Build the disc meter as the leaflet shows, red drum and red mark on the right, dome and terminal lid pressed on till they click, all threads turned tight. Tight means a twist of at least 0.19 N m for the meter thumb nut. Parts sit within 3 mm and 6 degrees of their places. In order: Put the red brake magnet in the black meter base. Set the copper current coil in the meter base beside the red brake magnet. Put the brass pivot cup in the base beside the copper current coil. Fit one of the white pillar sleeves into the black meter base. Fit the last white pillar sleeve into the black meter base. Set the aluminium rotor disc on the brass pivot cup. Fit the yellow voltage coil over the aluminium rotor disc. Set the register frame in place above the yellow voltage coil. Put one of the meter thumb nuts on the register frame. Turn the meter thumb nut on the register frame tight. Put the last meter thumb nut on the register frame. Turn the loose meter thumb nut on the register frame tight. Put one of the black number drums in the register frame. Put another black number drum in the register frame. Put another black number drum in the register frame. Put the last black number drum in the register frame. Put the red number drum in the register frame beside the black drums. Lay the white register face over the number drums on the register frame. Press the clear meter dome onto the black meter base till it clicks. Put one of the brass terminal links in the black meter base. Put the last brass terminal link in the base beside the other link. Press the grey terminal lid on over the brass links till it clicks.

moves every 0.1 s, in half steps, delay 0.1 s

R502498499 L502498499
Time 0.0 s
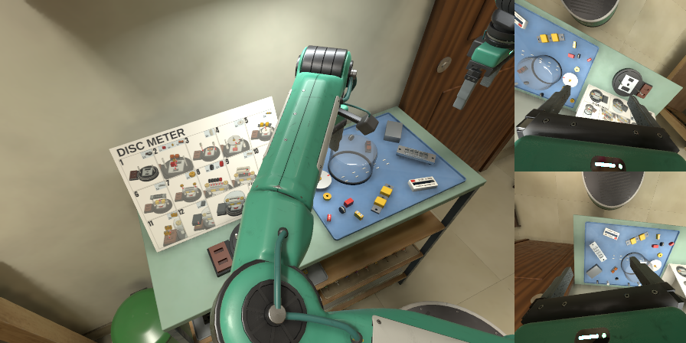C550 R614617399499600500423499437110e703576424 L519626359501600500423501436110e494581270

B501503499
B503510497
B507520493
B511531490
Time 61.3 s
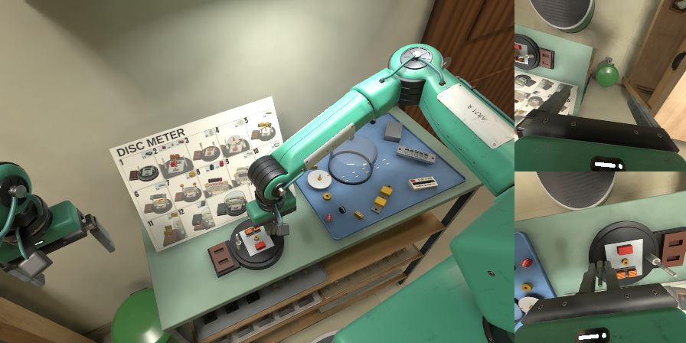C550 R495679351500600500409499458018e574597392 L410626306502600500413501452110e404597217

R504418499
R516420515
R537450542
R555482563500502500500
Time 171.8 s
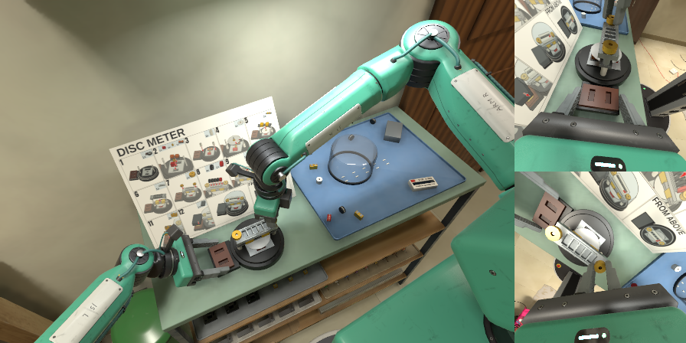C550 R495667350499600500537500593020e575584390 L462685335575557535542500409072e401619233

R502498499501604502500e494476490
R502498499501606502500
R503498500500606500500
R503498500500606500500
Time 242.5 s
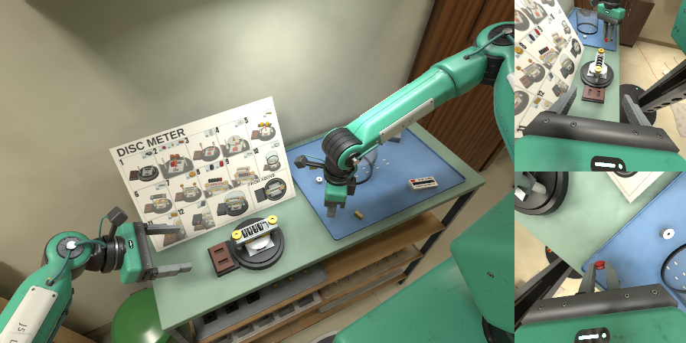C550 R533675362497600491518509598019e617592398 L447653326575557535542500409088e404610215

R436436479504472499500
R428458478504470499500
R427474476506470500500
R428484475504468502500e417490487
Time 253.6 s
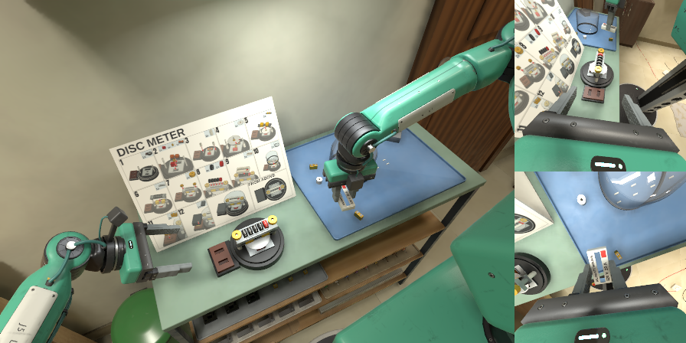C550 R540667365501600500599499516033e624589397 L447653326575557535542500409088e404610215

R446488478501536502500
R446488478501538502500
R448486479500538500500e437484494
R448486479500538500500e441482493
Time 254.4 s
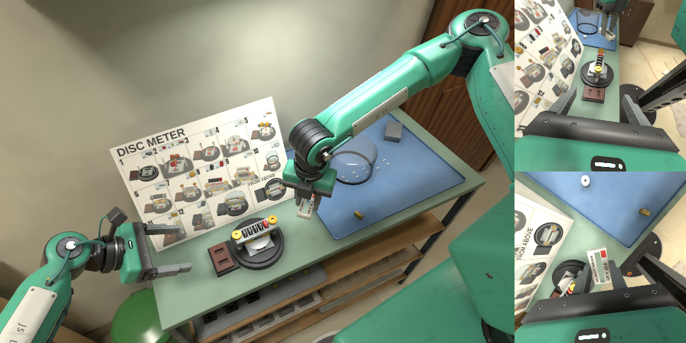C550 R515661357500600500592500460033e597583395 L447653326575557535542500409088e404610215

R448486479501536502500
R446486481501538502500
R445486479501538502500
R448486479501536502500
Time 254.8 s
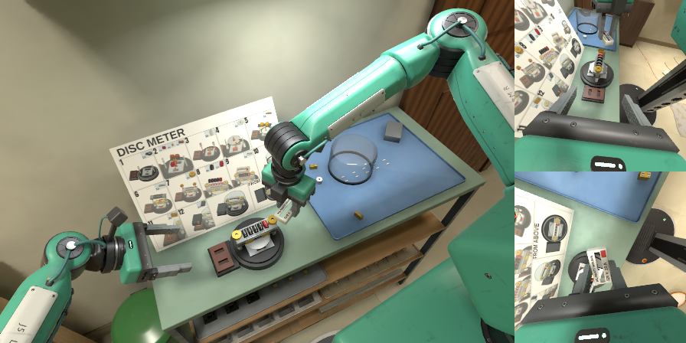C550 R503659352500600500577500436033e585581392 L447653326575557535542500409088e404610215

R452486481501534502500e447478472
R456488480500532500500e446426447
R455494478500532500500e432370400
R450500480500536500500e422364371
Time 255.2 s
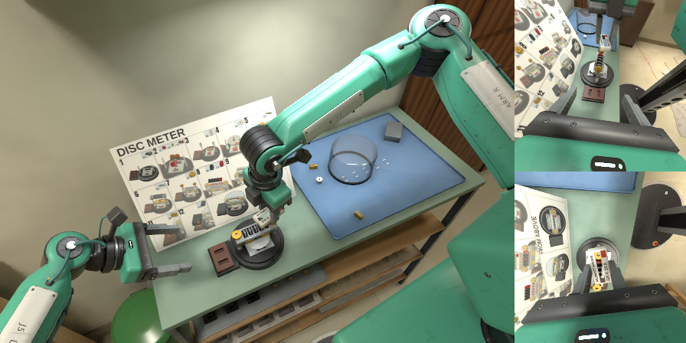C550 R492657348500600500558500419033e573573384 L447653326575557535542500409088e404610215

R463514487501528502500e435420398
R482530497500516503500e456474446
R498532501e476502484
R503514503
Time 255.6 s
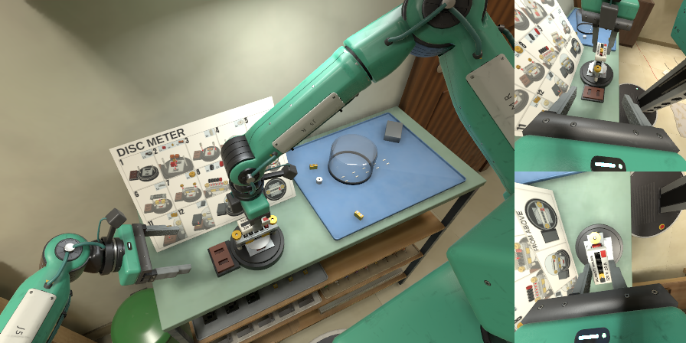C550 R483660345500600500541500409033e560553364 L447653325575556535542500409088e404611215

hold
hold
hold
hold
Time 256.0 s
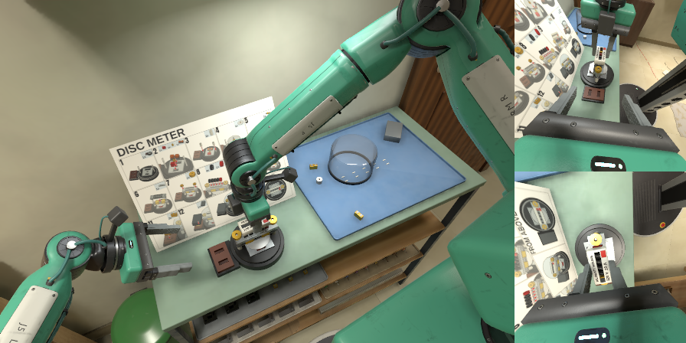C550 R483662345499600500541500409033e559554363 L447653326575557535542500409088e404610215

hold
R506500500
hold
hold
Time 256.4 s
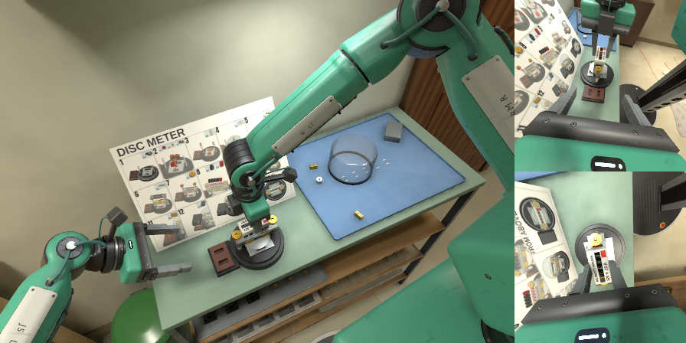C550 R483662345499600500541500409033e559554363 L447653326575557535542500409088e404610215

hold
R502500499
R503504500
R503506500
R503506500
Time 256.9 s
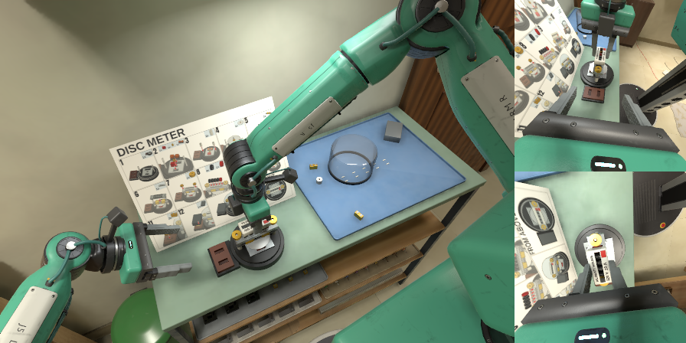C550 R484663345499600500541500409033e558554364 L447653326575557535542500409088e404610215

R503504500
R503504500
R503506497
R503506497
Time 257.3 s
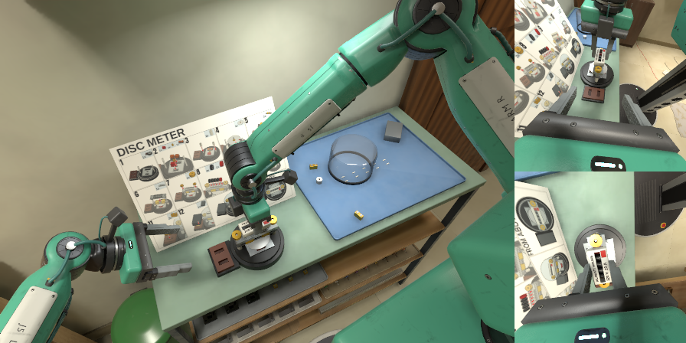C550 R483664345499600500541500409033e558555364 L447653326575557535542500409088e404610215

hold
hold
hold
R503502500
R503506500e490504495
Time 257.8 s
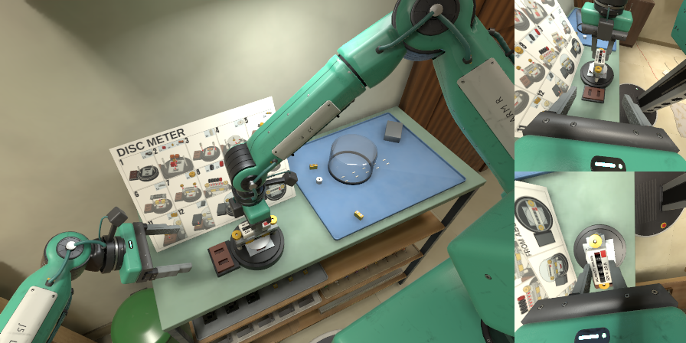C550 R484665345499600500541500409033e557555364 L447653326575557535542500409088e404610215

R502508499
R502506499
hold
hold
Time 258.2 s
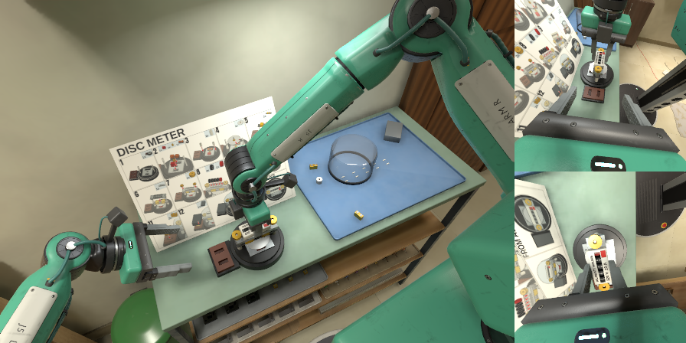C550 R483667345499600500541500409033e556555363 L447653326575557535542500409088e404610215

hold
R503500500500500500510 L503480500
R503496500500500500506 L510464505500500503522
R506480500 L537470524498498504500
R510464505501500502540 L563488546497498508500
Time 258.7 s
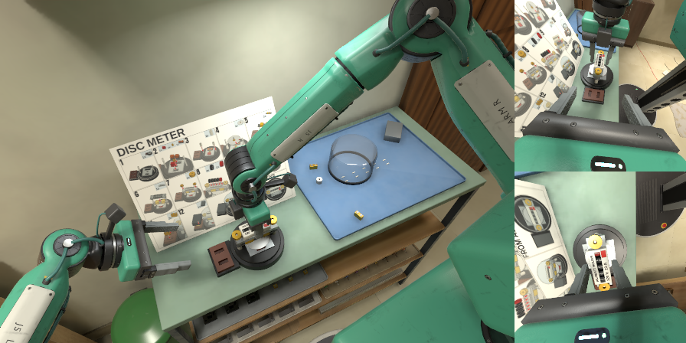C550 R483667345499600500541500409040e556555363 L448649326574557535542501409096e404610215

R535468525498500507540 L580500558495498510500
R562480547495498510540 L584506563495498510500e488484590
R579490561494498511540 L586510563495498510500e492478594
R582494564495498512523 L586510563496498511500e497476600
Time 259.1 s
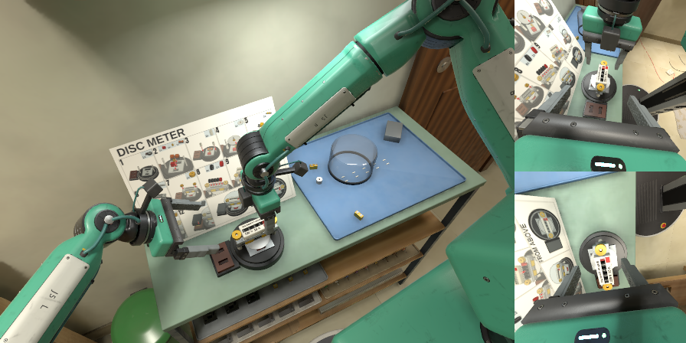C550 R490661351496600498542500409087e567551367 L462649338570562534543500410110e401607230

R581498562495498512500 L582510561498498510500e503476601
R581498562495498512500 L582510561497498508500e511474610
R582498564495498512500 L582510561495498510500e516470610
R582498564493498514500 L585508561496498511500e526468615
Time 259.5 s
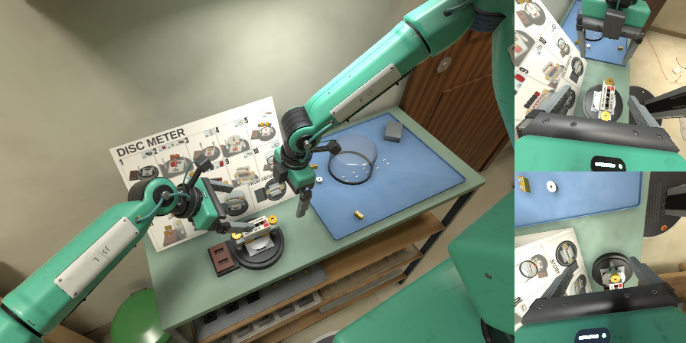C550 R507661365486599494543501410110e589551377 L480651351566568532544500410110e402602252

R584498563494498511500 L585510561496498511500e536468617
R582498564494498511500 L584510563495498510500e543466614
R579498561494498511500e630562527 L581510560497496508500e552466609
R579498561495498512500e641592528 L581510560497496508500
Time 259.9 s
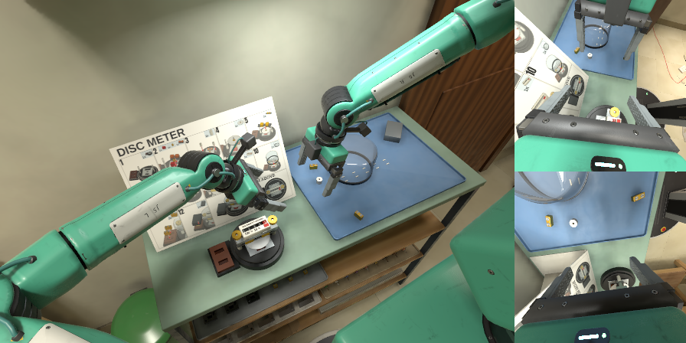C550 R524660379477597490544501410110e616557384 L498654365560574530545500411110e409594277

R579496564495498512500e642610520 L582508561496498511500
R581498565494498511500e631616508 L582508561496498511500
R581498562494498511500e614598491 L581508560497498508500
R581498562495498512500 L581510560497498508500
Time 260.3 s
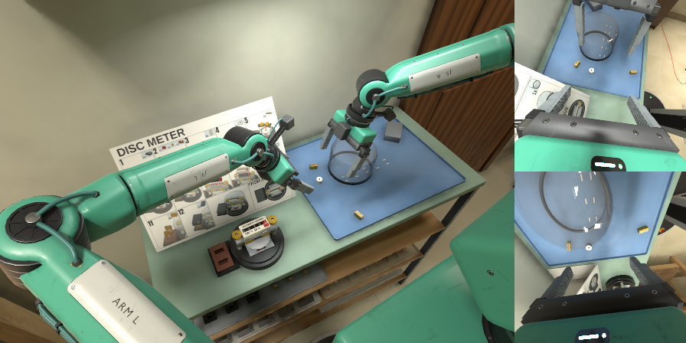C550 R542660393469594485546501411110e646579388 L516656379554579528546500411110e424587298

R578496562495498512500 L580510558495498510500
R575496562494498511500 L580508558497498508500
R575496562494498511500 L578510556497498508500
R571500557494498511500 L573512553497498508500
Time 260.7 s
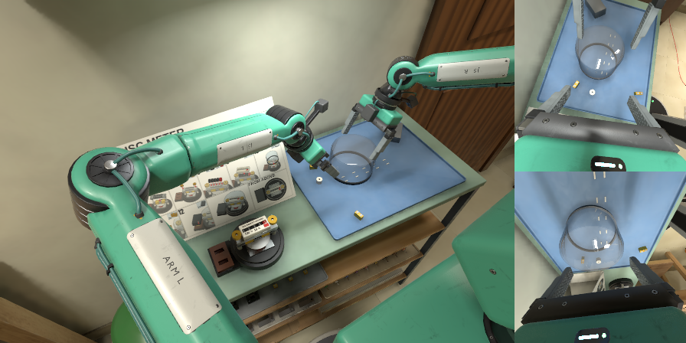C550 R559660407461590480547501412110e665591382 L533659392549584526547500412110e442585316

R550510539497498508500 L550518536498498507500
R526522517 L523524517
R505516503 L504518505
hold
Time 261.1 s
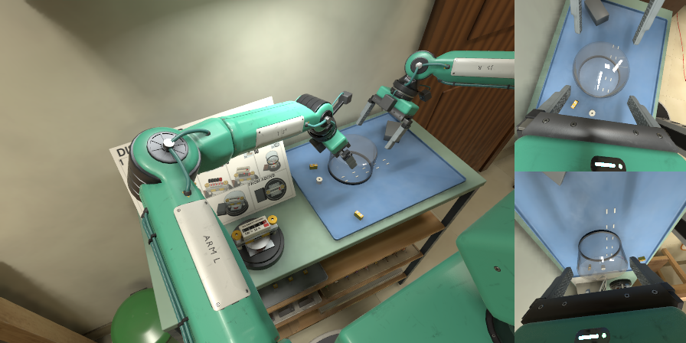C550 R571663417456587476548501413110e671597378 L545663401544586524548500412110e455587326

R499498498500500500500
hold
R500498497
hold
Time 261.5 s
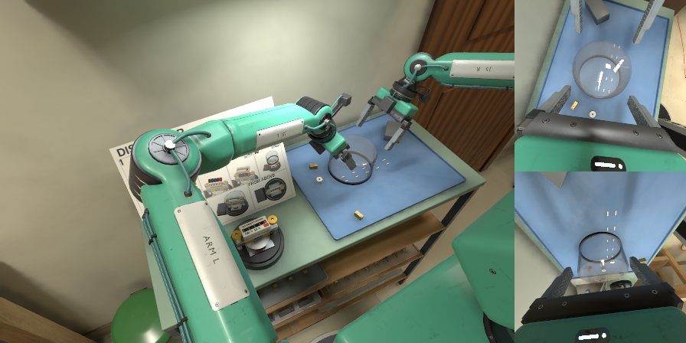C550 R571663417456587476548501413110e671597378 L545664401544586525548500412110e456588326

hold
R497496497 L496498495
R495496494 L495498494
hold
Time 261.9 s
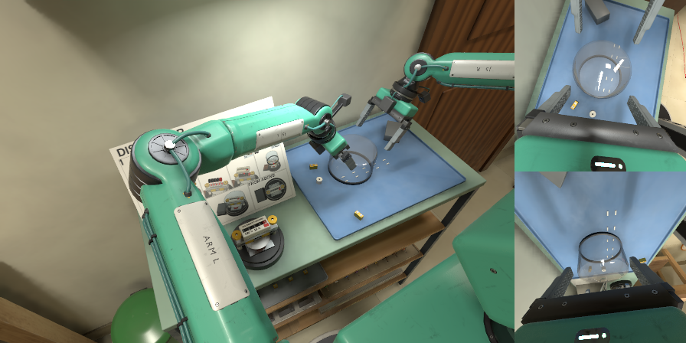C550 R571663417456587476548501412110e671597378 L544664401544586525548500412110e456588326

hold
hold
R500504497 L499504498
R500510497 L499510498
R499512498 L497514500
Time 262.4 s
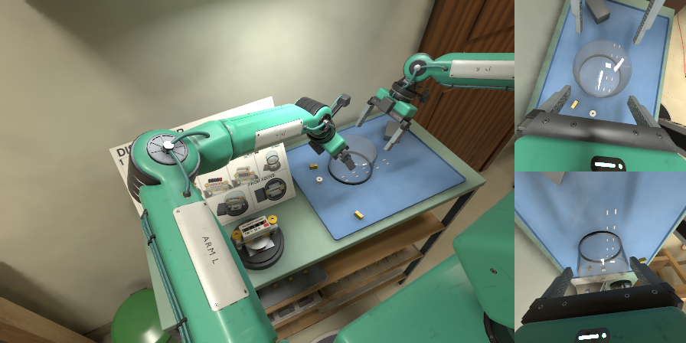C550 R570664416456587476548501412110e671597379 L544665401544586525548500412110e455588326

R499512498e491496505 L497514500e504508505
R500518497 L499518498
R500522497 L500522497
R500530497 L500530497
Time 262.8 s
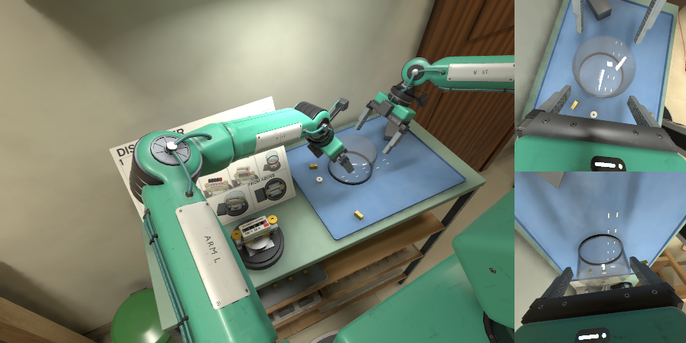C550 R570667417456587476548501413110e670597379 L544668401544586525548500412110e456590326

R497532497 L499534498
R499532496 L499532498
R499526496 L500526497
R493516492 L507516499
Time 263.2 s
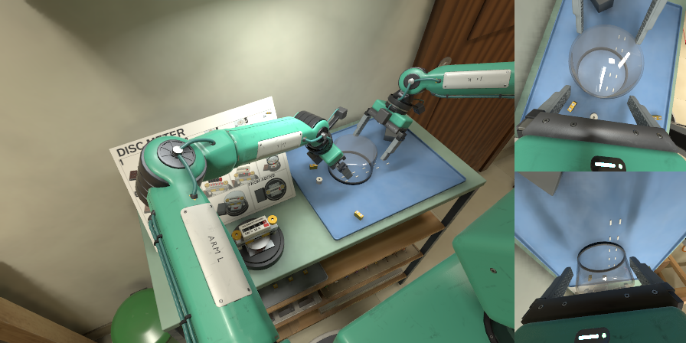C550 R570674417456587476548501413110e669599380 L544675401544586525548500412110e456594328

R488506492 L513506502
R491500492
R496498495 L502498499
hold
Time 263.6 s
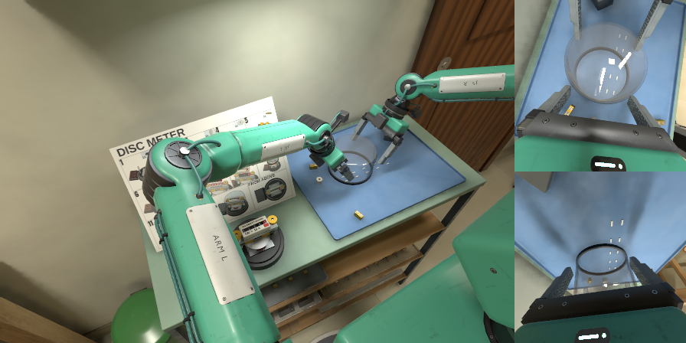C550 R568677416456587476548501413110e668600381 L546678402544586525548500412110e458595329

R500498497500500500461 L499498498500500500461
R500498497
hold
hold
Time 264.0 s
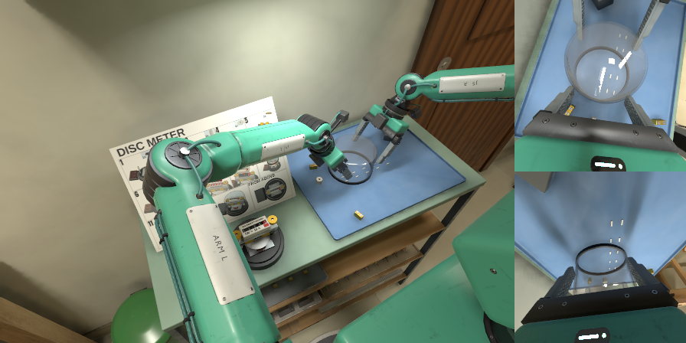C550 R569677416456587477548501412096e668600381 L545678402544587524548500412090e458596329

hold
hold
hold
L517494504503498495507
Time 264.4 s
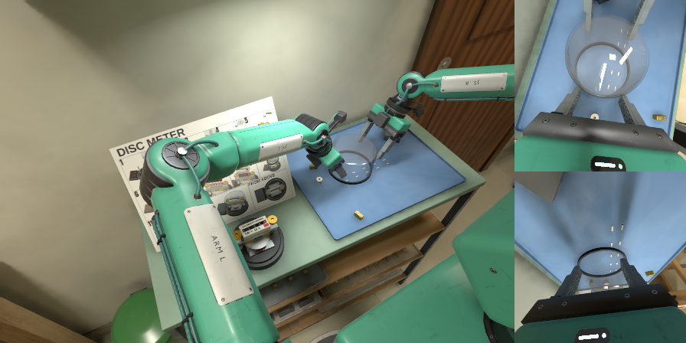C550 R571677417457588478547501412075e669600381 L543678401543588523548500412074e457595328

R481496485498498504506
hold
hold
R484496485 L520496504
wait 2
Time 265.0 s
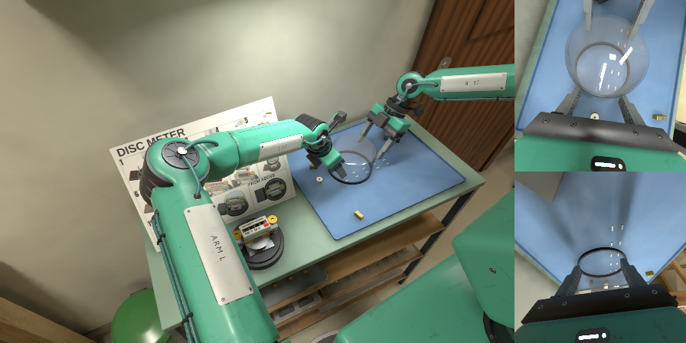C550 R570677417458588478548501412075e669600381 L543678401543587523548500412074e457595328

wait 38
R481478485 L517476504
R480456483 L515454502
R471434475 L508432493
R460426466 L496424483503498495500
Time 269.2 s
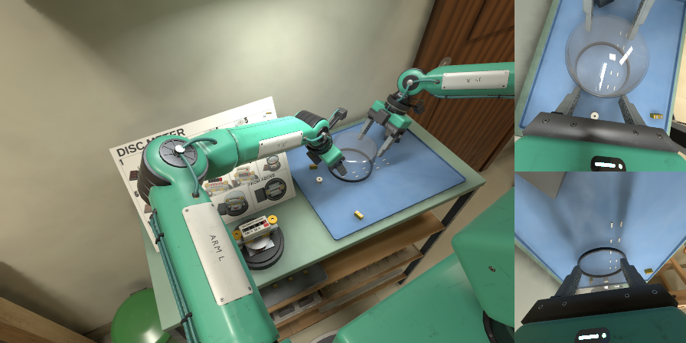C550 R570673417458588478548501412075e669599380 L543674401542588523548500412074e457593328

R442434452497496505500e479472510 L478432469
R429452440497496505500 L465452456503496495500
R420468432498496504500 L455468449503496495500e449472457
R417476429497494505500 L453476448503496495500e448476452
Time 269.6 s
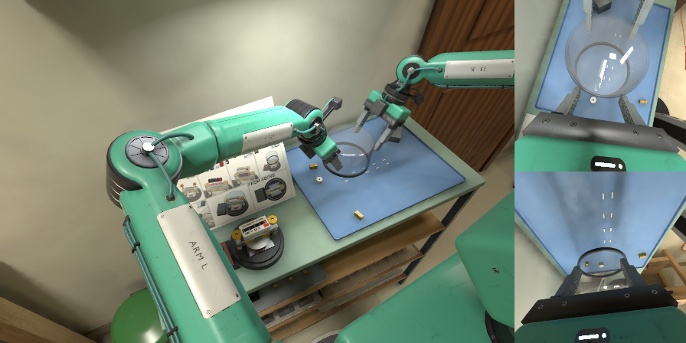C550 R562661410458588477549501413075e667593381 L536662394542588524550500413074e448583320

R417478429497494505500 L454478447503496495500e448480450
R417480429497494505500 L454478447503496495500
R417480429 L453480446503496495500
R416480427497496505500 L451480447503496495500
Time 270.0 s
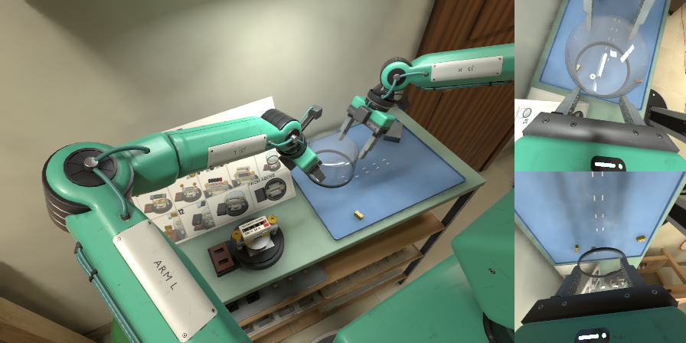C550 R548657399459588476551501414075e658588385 L522658382541588525552500415074e436577308

R416480427497496505500e433472524 L451480447
R417480426497494505500 L451478447503496495500
R419480428 L451480447
R419480428497496505500 L451480447503496495500e457502429
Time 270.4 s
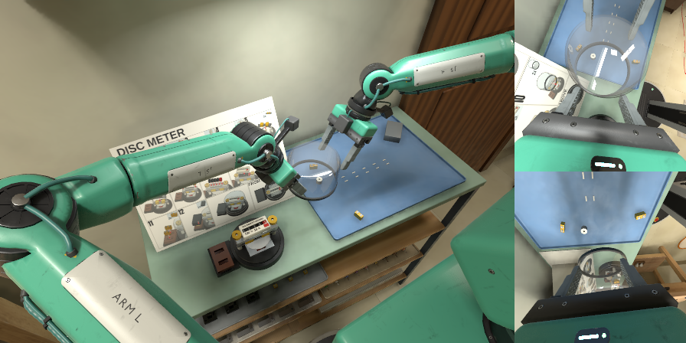C550 R534653387459588475553501415075e646582389 L508654369541587526554500416074e424575292

R417480429497494505500 L453482448
R417480429 L453480448502496496500
R417480429498494507500 L450480448
R419480428 L451480447505496496500
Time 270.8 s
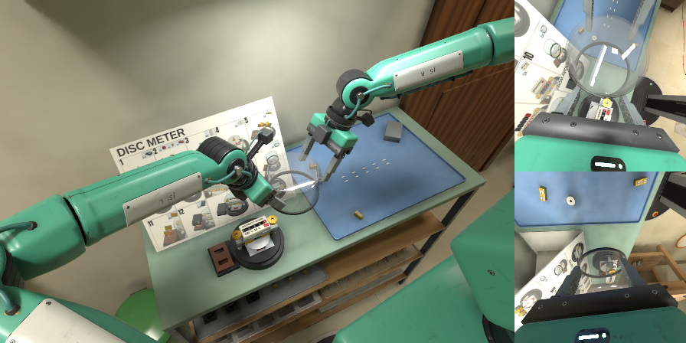C550 R519650375461588474555500417075e631576392 L494651357540588527556500417074e414575275

R419480428497494508500 L451482447e471520414
R420482429 L453484448503496495500e476524418
R421492431497496505500 L452492451e479526418
R425502435497496505500 L459504456503498495500e482532428
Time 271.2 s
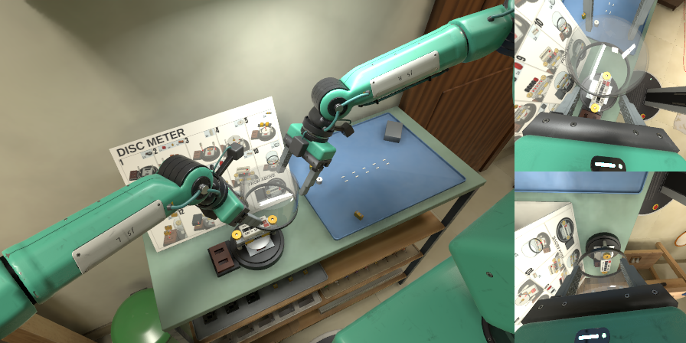C550 R505646363461588473558500418075e615571392 L480647344539587528558500419074e407579254

R445520452 L476522473
R468530469 L499532493
R484522482497498508500 L515524505503500497500
R490506485
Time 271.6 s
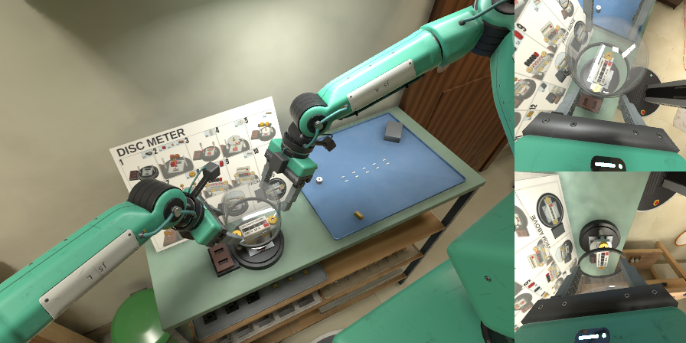C550 R496650355462588472559500419075e603570391 L471651337540587529559500419074e405585242

hold
hold
hold
hold
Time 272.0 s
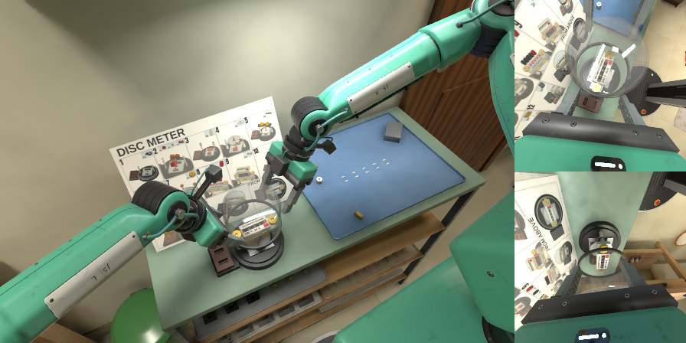C550 R496652355461588472559500419075e602571391 L472653336539588529559500420074e405585242

hold
R487496485 L518498508
R487498485 L518500508
R490506485 L519508507
R491516484 L522518507
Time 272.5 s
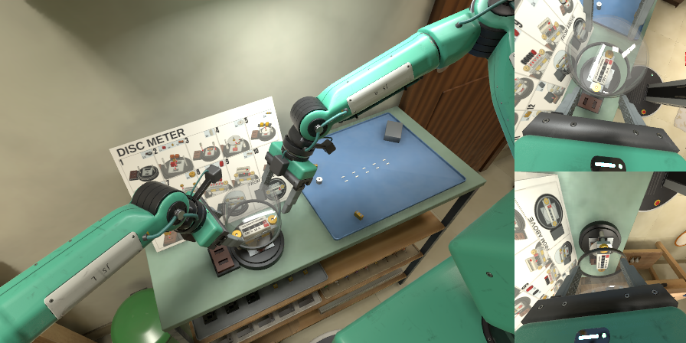C550 R496652355461588472559500419075e602571391 L472653336539588529560500420074e405585242

R491532484 L523534509
R490544485 L519546510
R488550484 L518550508
R488550484 L518552508e498516528
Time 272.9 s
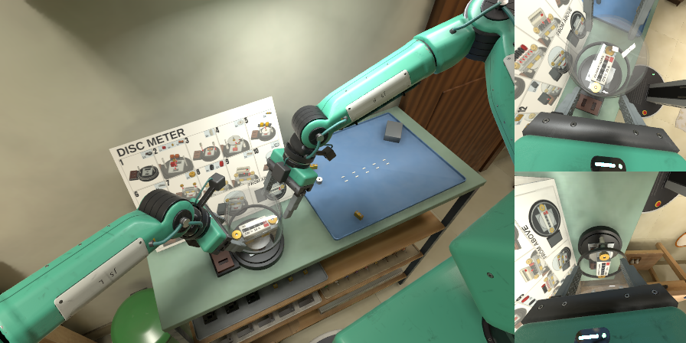C550 R497659355461588472559500419075e601573392 L472660336539588529559500420074e404587244

R488546484 L518548508e499512530
R487538485 L516538510
R487522485 L518520508
hold
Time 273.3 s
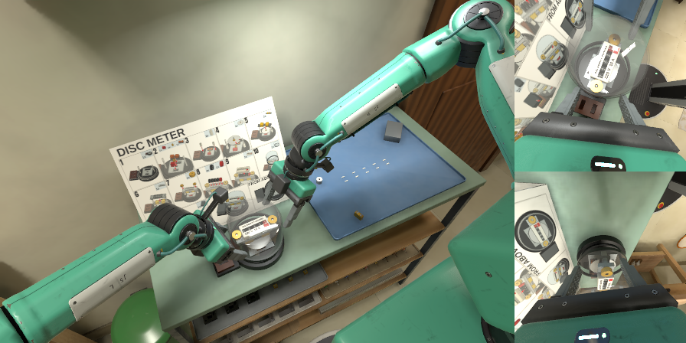C550 R497669355461588472559500419075e598577393 L472670336539588529559500420074e404590247

R488498484 L518498508
hold
hold
R484500485 L516500510
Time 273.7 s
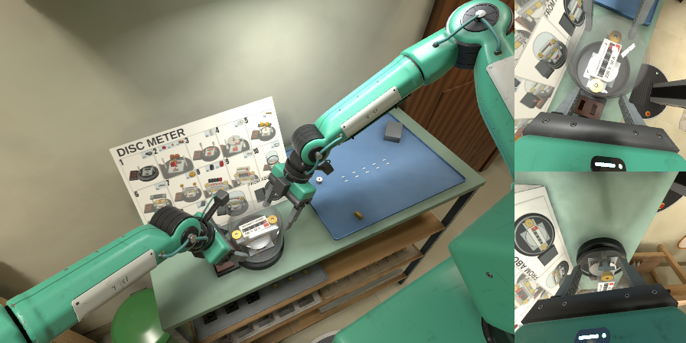C550 R497670355461588472559500419075e597578393 L473671336539588529559500420074e403590248

R484502485 L514502509e497520508
R486504483 L515504508e495526507
R486506483 L516506510e496524511
R488506484 L518506508e499516514
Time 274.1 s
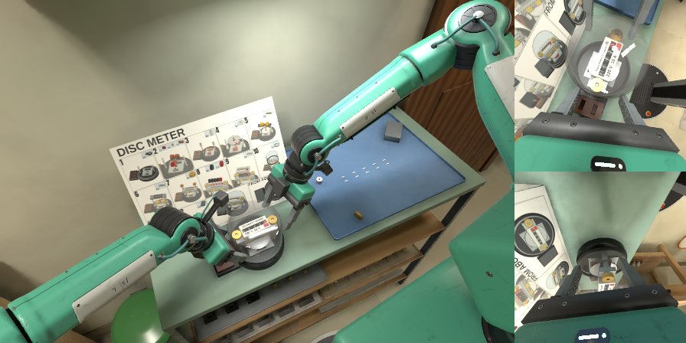C550 R496671355461588472559500419075e597578394 L472672336539588529559500420074e403593247

R487506485 L518504511e499512514
L518502508
hold
hold
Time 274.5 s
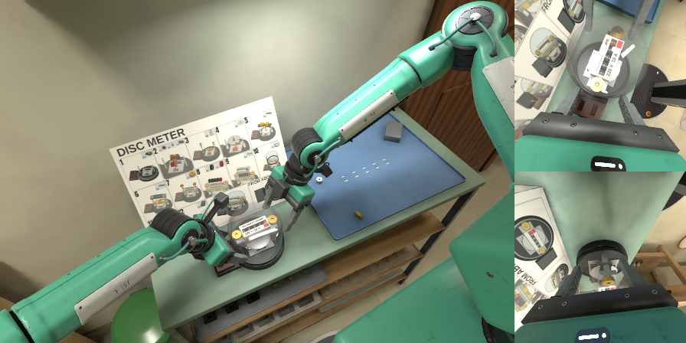C550 R496673355461588472559500419075e596579394 L472674336539588529559500420074e403595247

R487502485 L516502510
R488504484 L516506510
R488508484 L516508510
R487510485 L516512510
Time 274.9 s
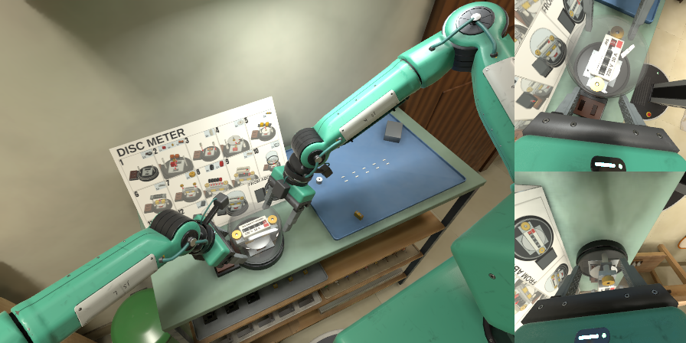C550 R496673355460587472559501419075e596579394 L472674336539587529559500420074e403595247

R487512485 L516514510
R487514485 L516514510
L516514510
hold
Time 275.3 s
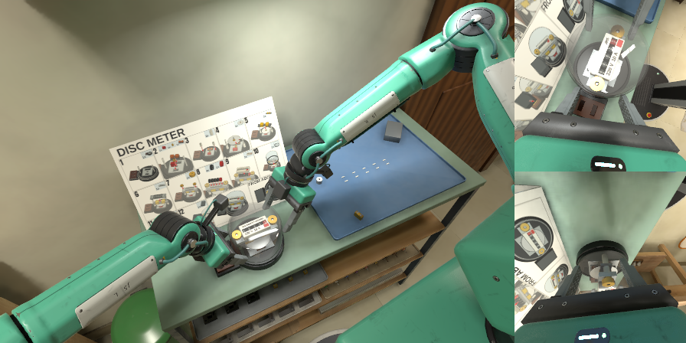C550 R496674355460587472559501419074e596580394 L472675336540587530560500420074e402596247

R486504483 L516504510
R486498483 L516498510
R487494485 L516492510
R487488485 L516488510
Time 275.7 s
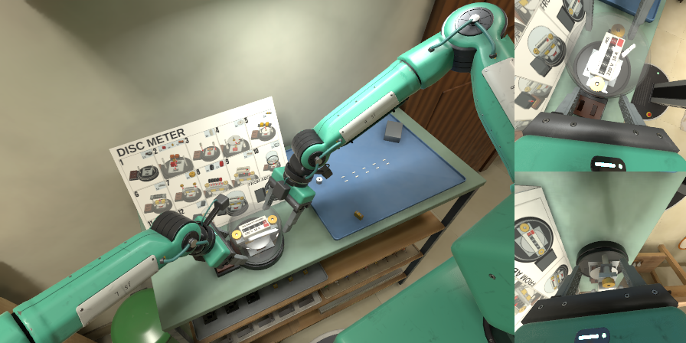C550 R496674355460588472559501419074e596580394 L472675336539587529559500420074e402596247

hold
L518488508
hold
hold
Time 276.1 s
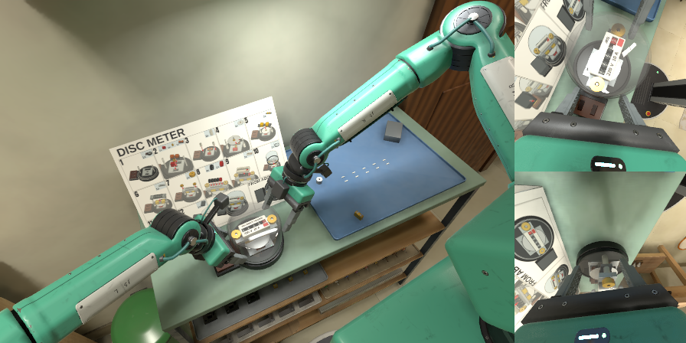C550 R496673355461588472559500419074e596579394 L472675336539588528559499420074e403595248

R488492484
hold
hold
R487496485 L518494511
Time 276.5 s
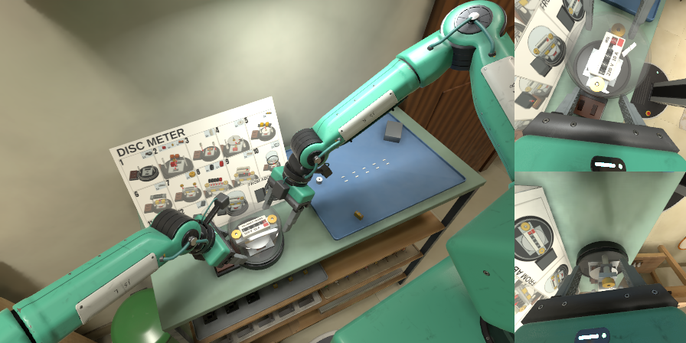C550 R496673355461588473559501419074e596578393 L472675336539588528559499419074e403595248

R488500484 L516498510
R492498488 L512496505
R499496493 L506494500
R507492499 L499492496
